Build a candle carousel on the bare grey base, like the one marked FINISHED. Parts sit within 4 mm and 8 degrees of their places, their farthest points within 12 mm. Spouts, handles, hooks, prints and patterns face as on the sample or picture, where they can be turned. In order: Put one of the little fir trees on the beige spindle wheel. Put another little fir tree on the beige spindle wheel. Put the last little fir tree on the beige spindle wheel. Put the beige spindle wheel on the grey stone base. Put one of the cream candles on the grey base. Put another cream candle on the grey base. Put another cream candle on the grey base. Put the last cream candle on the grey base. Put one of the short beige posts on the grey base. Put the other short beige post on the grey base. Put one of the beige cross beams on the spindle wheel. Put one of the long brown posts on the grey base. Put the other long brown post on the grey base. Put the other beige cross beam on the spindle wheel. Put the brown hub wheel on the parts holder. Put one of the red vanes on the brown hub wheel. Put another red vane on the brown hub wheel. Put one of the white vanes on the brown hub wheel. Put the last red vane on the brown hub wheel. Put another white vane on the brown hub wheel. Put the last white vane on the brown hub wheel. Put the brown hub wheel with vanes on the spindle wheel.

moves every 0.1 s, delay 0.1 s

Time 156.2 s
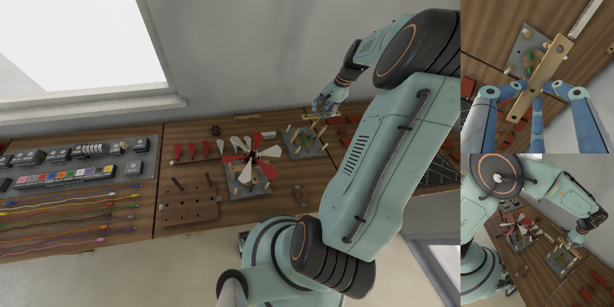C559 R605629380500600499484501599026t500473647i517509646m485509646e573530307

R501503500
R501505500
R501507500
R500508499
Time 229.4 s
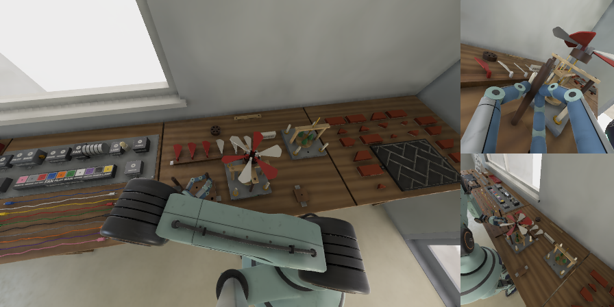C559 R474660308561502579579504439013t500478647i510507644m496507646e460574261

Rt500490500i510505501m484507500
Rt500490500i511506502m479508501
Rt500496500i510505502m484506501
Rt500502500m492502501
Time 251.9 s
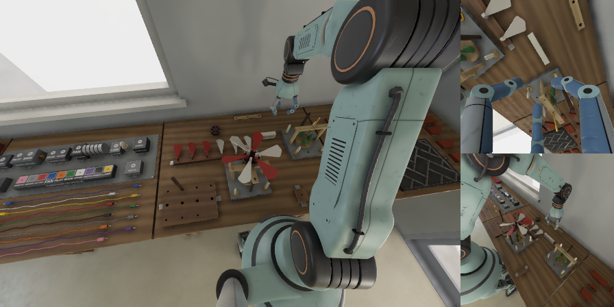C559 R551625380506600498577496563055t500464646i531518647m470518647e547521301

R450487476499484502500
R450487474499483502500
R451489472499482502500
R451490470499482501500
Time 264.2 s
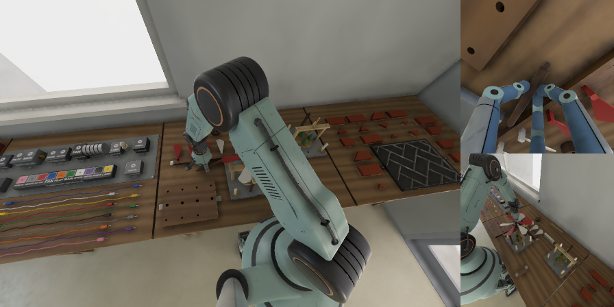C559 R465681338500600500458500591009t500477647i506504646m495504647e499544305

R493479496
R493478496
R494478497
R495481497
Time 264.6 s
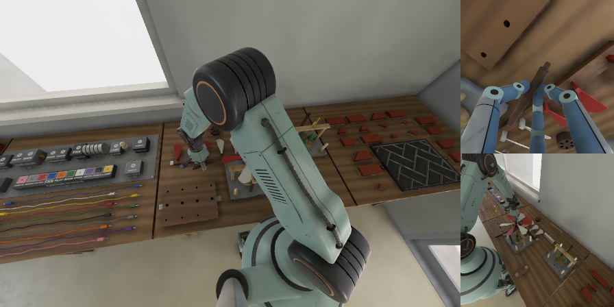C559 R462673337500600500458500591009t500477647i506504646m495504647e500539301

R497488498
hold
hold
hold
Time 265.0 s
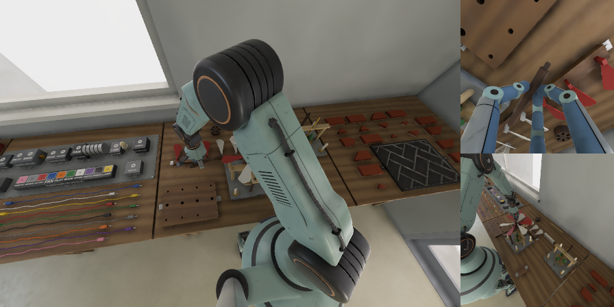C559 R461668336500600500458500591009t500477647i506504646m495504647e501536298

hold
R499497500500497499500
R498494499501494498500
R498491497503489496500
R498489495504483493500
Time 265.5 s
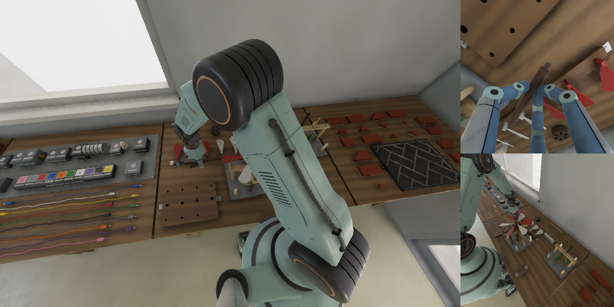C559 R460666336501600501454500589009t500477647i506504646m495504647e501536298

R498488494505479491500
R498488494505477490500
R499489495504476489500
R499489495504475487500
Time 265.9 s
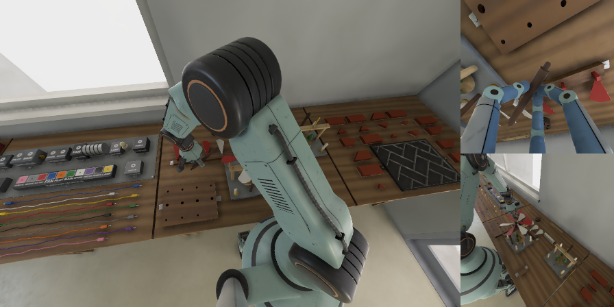C559 R460661334513599511427502568009t500477647i506504646m495504647e498533291

R499490495503474486500
R500491494502474486500
R501492494501475485500
R501492495500476484500
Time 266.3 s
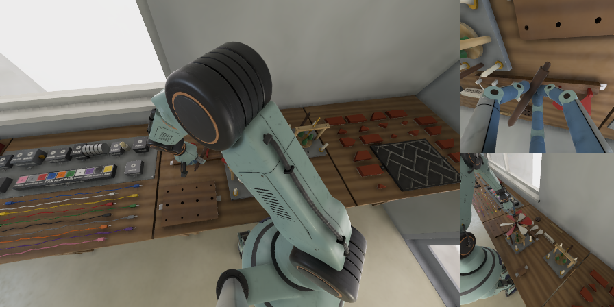C559 R460656332527594522408518535009t500477647i506504646m495504647e494533286

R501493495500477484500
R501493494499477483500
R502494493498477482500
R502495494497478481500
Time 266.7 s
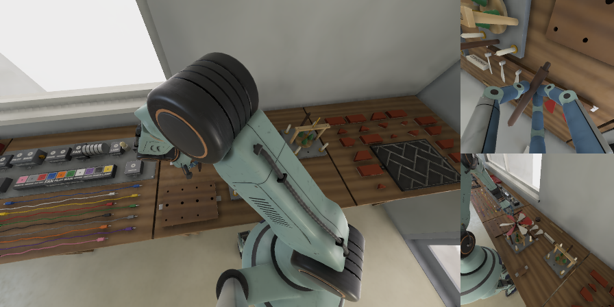C559 R461653330539586533409541502009t500477647i506504646m495504647e490534282

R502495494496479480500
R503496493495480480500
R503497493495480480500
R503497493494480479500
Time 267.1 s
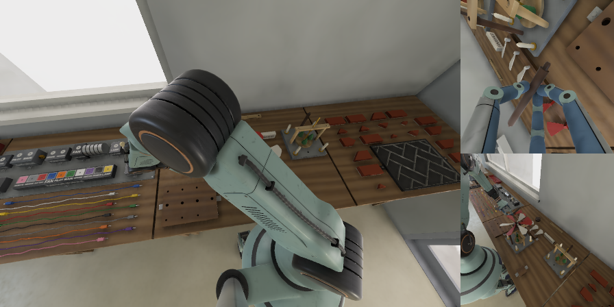C559 R462651328550576541425562475009t500477647i506504646m495504647e486537280

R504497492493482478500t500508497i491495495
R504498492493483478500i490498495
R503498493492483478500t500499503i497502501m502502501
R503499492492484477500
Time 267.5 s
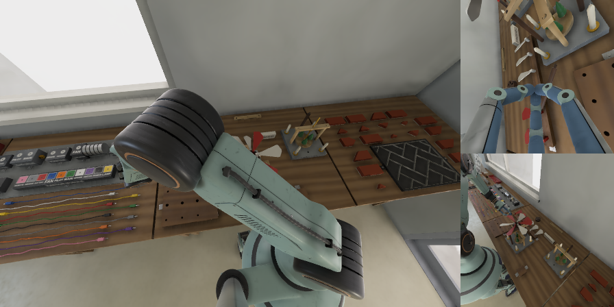C559 R464649324560562551464578449001t500486644i506500645m495500646e479542276

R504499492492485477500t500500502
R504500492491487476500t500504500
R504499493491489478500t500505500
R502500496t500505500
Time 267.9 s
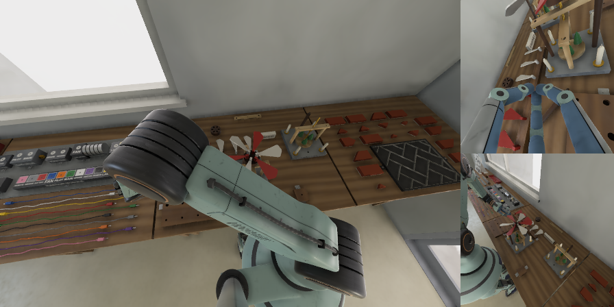C559 R466648321567548557499577436003t500486646i507502648m494502648e475547274

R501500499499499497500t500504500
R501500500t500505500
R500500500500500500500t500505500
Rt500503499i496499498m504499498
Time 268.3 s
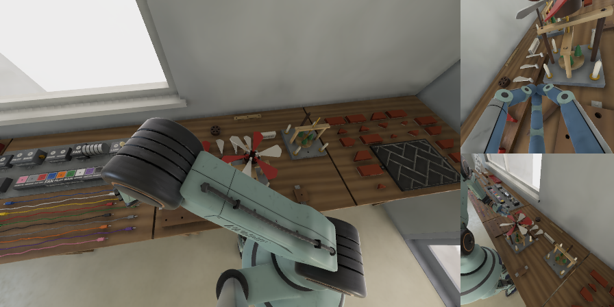C559 R467648320569543558510573433000t500491647i507503648m494503648e473549273

R500500500t500504498i492496496m508496496
R499501501501501502500t500502497i494497496m505497496
R498501503503503505500t500495499i503502498m497502498
R497503505506506510500t500486500i512507499m488507499
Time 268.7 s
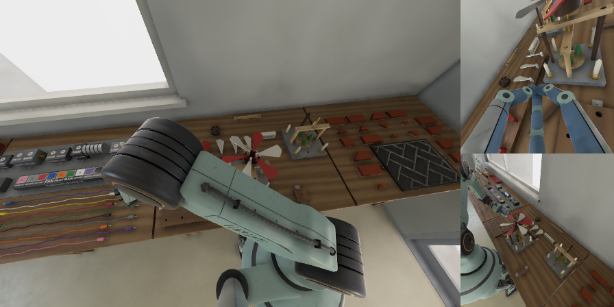C559 R466648321569545558507575434000t500490646i507503647m493503647e474549273

R495505506509510517500t500485500i515509499m485509499
R494507507512513522500
R494507507513516525500t500495500
R495507506514519526500
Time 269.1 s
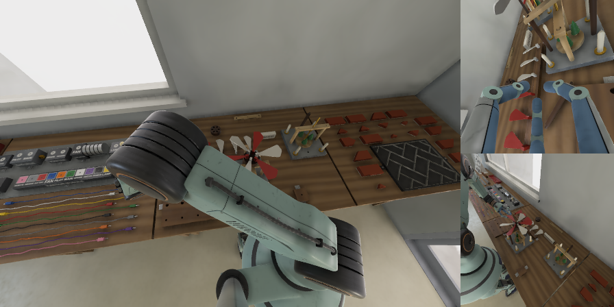C559 R464651324564556553472581449031t500476646i520511646m479512646e476547276

R496506506513520526500
R496506505513521526500
R497505505512522525500
R497505504511523524500
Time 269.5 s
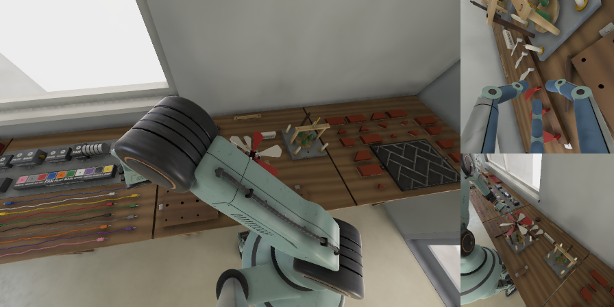C559 R462654326556569547431569481034t500475647i521512646m478512646e480543278

R497506504510525524500
R498506504509526523500
R498506504509526522500
R498506504508527522500
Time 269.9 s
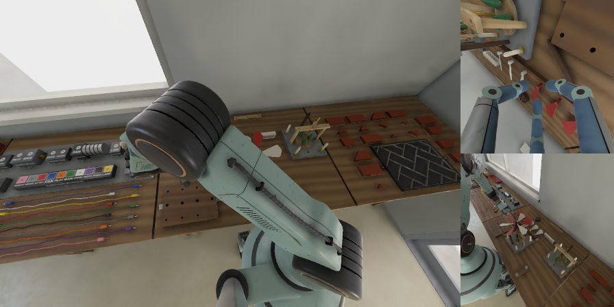C559 R460657327546580538411541520034t500475647i521512646m478512646e484539281

R498506504507528521500
R499506504506529520500
R498506503505529519500
R498506503504530518500
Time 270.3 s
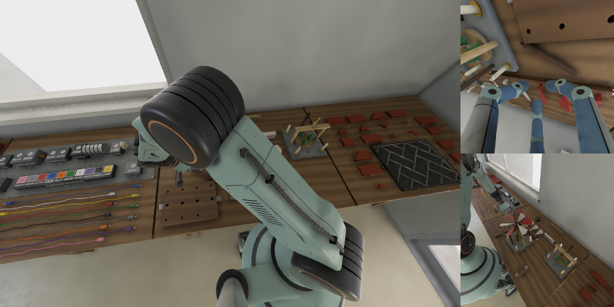C559 R460660328536588530418514556034t500475647i521512646m478512646e487537284

R499507503503531518500
R500508503502531517500
R500508503501531516500
R499508503500532515500
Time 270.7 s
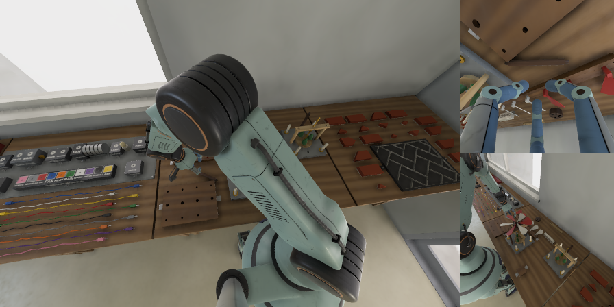C559 R459664329522596519457492590034t500475647i521512646m478512646e493536288

R500508502499533514500
R501509502498533513500
R500510502496533512500
R500512502495531511500
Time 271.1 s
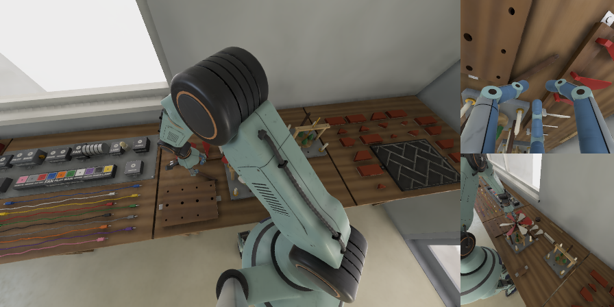C559 R458667330511599509501490600034t500475647i521512646m478512646e495535292

R500513503496529510500
R501512502497522507500
R501511501497513504500
R500509500498505502500
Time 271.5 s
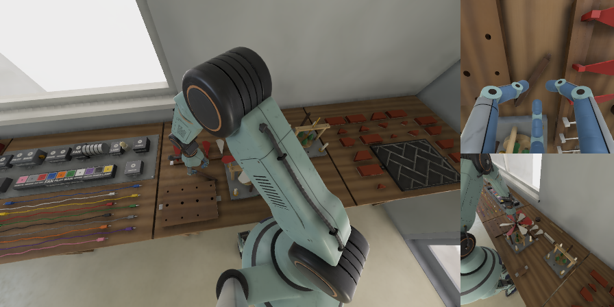C559 R458673330501600500541499591034t500475647i521512646m478512646e497538297

hold
R500500500500500500500
hold
hold
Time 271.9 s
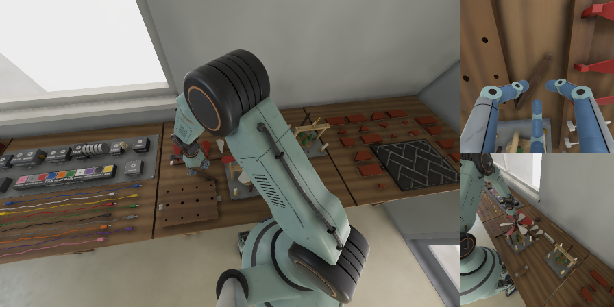C559 R458674331500600500542500591034t500475647i521512646m478512646e497539298

R498507502500499500500
R497515503500498500500
R498518503
R499517501
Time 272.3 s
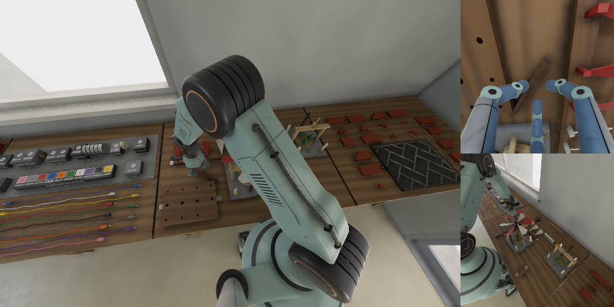C559 R458678331500600500540500592034t500475647i521512646m478512646e496542299

R500516500
R500515500
R500510500
hold
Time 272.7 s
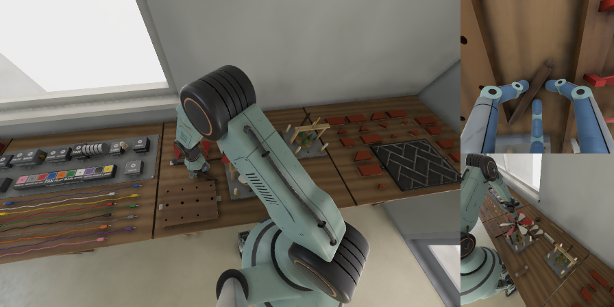C559 R458685331500600500540500592034t500475647i521512646m478512646e493547302

hold
hold
Rt500505500i497498500m504498500
hold
R500501500t500505500i497498500m504498500
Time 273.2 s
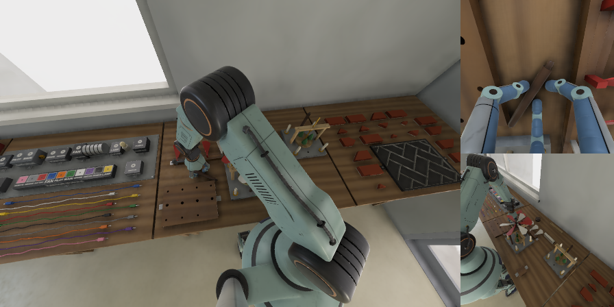C559 R457685331500600500540500592028t500479647i520511646m481511646e493547302

Rt500505500i496498500m504498500
Rt500505500m504498500
Rt500500499i496498501m504497500
Rt500499499i501500500m504497500
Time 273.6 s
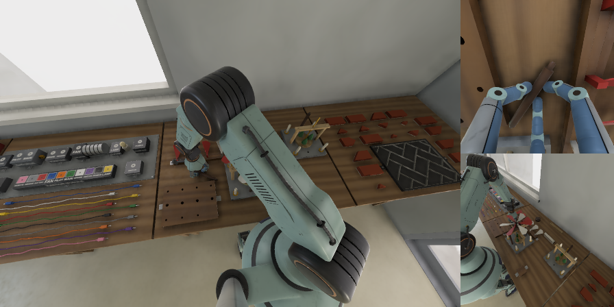C559 R457685331500600500540500592023t500482647i517510647m484510647e493547302

Rm505496500
R500500500m505496500
Rm505496499
Rm506495499
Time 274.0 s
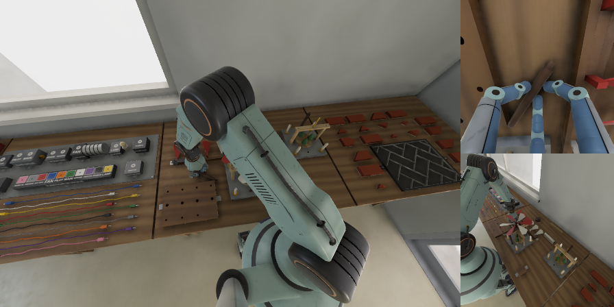C559 R457685331500600500540500592021t500479647i518510646m488508648e493547302

Rt500501500m506495499
Rm506495499
Rm506495498
Rt500505498i496498498m506495496
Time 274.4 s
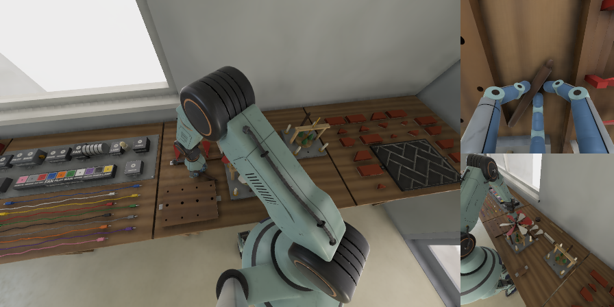C559 R457685331500600500540500592019t500478647i518510646m492506648e493547302

Rt500508497i493496497m508494494
hold
hold
hold
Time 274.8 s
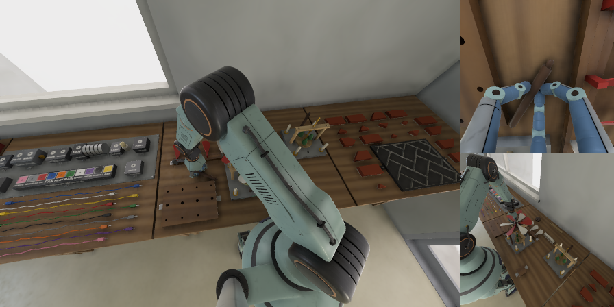C559 R457685331500600500540500592012t500479647i512507644m497507645e493547302

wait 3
R500501500
R500502500
R500503500
R500503500
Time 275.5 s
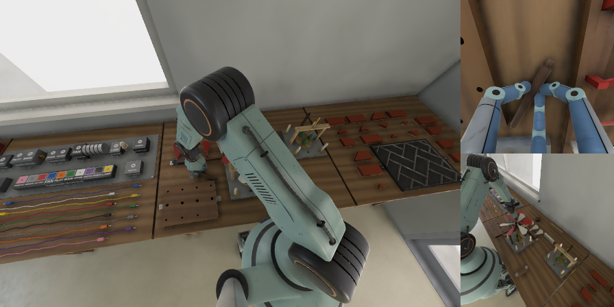C559 R457686331500600500540500592012t500480647i512507644m497507645e493548302

R500503500
hold
R500501500
R500500500m502493498
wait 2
Rt500509497i496497498m505491496
Rt500510496i495496497m506490495
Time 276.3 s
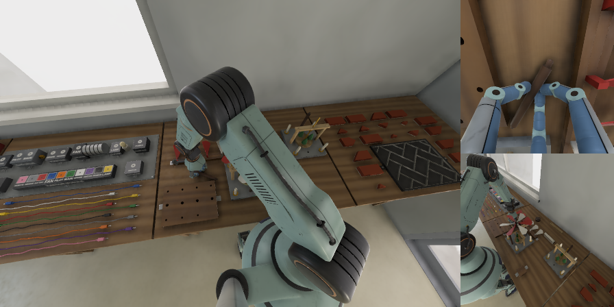C559 R457685331500600500540500592012t500480647i512507644m497507645e493548302

hold
Ri496497498
hold
hold
R500498501
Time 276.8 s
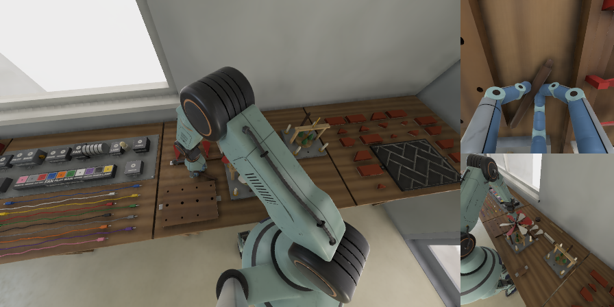C559 R457685331500600500540500592011t500480647i511506643m498507645e493548302

R500496501
R501493501
R501490501
R500487501
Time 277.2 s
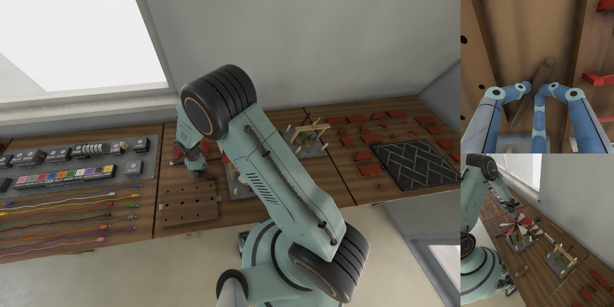C559 R458683332500600500540500592010t500480647i511506643m498507645e494546301

R500485501
R500482500
R500480500
R501481500
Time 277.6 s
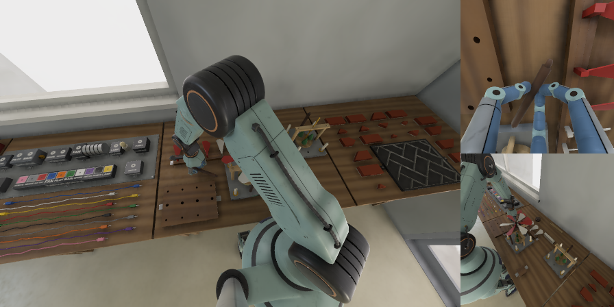C559 R458675332500600500540500592010t500480647i511506643m498507645e497540299

R500484500
R500490500
hold
hold
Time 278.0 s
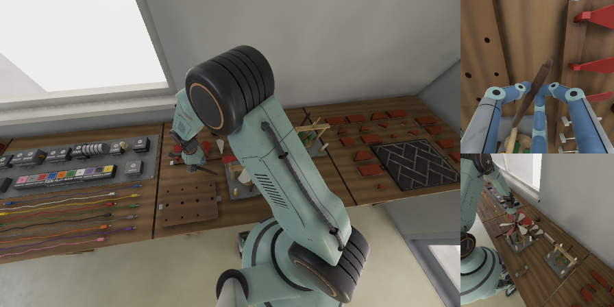C559 R458670332500600500540500592010t500480647i511506643m498507645e498537297

hold
R498497499499498501500
R495493498497496502500
R493489497494494504500
R492487496492492506500
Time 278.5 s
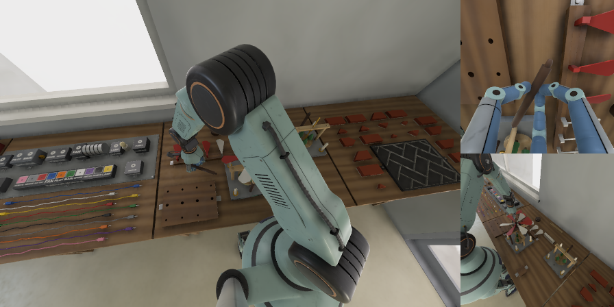C559 R457669332499600498538502593010t500480647i511506643m498507645e499537297

R490486495490489508500
R489485494489487510500
R489486493488486512500
R490486493487485513500m505489495
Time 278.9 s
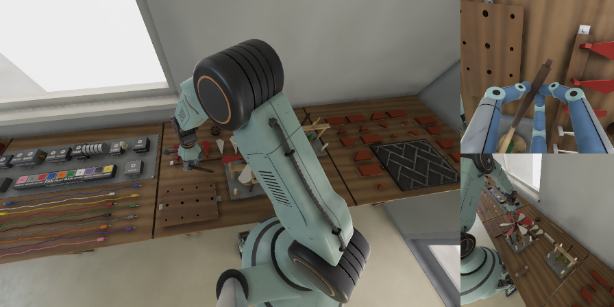C559 R452663329489598483522519596010t500480647i511506643m498507645e502536299

R490488493486484515500
R490489493487485516500
R490490492488485517500
R491492492489486517500
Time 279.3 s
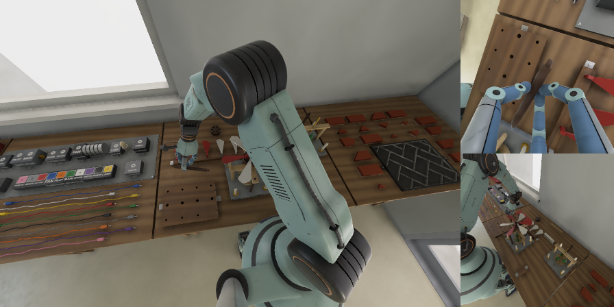C559 R447657325474587459491540591010t500480647i511506643m498506645e504540305

R490494492489487518500
R490495492489487519500
R489496492490488520500
R489497491491489521500
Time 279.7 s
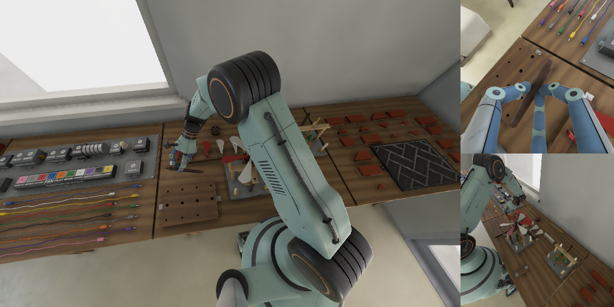C559 R442653320462570439461547579010t500480647i511506643m498506645e504547311

R488497491491490521500
R488498492491491521500
R487498491491492522500
R486498490492493523500
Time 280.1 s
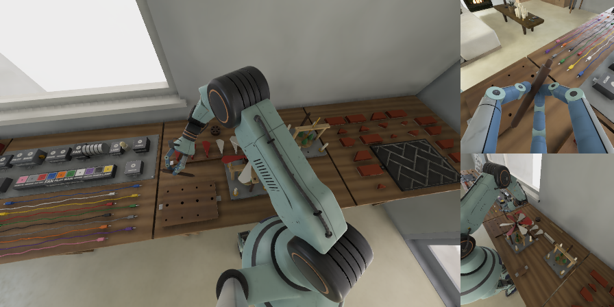C559 R437652316454548425436541566010t500480647i511506643m498506645e501558316

R485498490492494523500
R484499490492495523500
R483499489493497521500
R483499489493498520500
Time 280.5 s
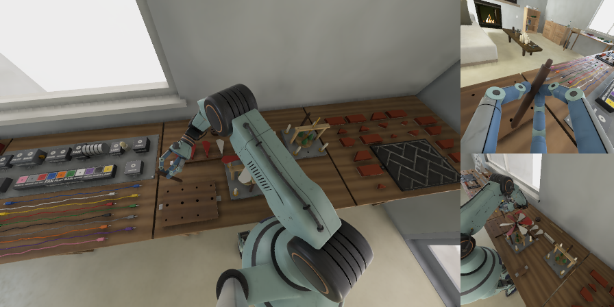C559 R431650312449525418421525556010t500480647i511506643m498506645e498568318

R485499490494499516500
R487500491496499512500
R490501493498500509500
R493503495498500506500
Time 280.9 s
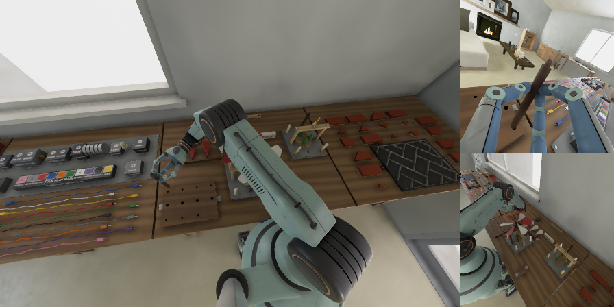C559 R423649307448504415415508552010t500480647i511506643m498506645e493579318

R496505497
R498506499
hold
hold
